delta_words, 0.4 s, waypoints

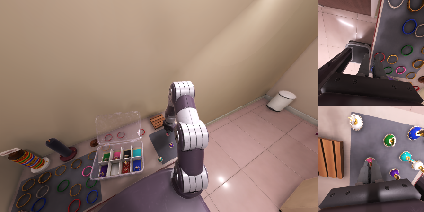R 76 729 455, 0 100 0, 74 0 -67, 11. L -463 625 -43, 1 100 0, -44 1 90, 16. Base. Camera 1615, 0 70 72, 100 0 0

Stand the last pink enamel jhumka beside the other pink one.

R left 10 up 50 near 10 tipaway 0 close 10 L right 0 cw 1 B500500500
